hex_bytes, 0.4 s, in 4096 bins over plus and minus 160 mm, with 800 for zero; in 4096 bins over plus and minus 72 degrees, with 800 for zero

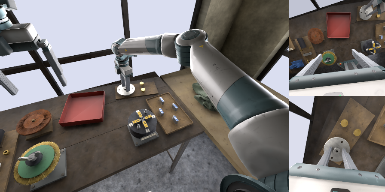R -115 546 610, 0 100 0, 55 0 -83, 44. L -325 266 304, 0 100 0, 96 0 29, 128. Base. Camera 1389, 0 72 70, 100 0 0

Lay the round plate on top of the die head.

8018017FF800800800F7B800800800800800800000800800800
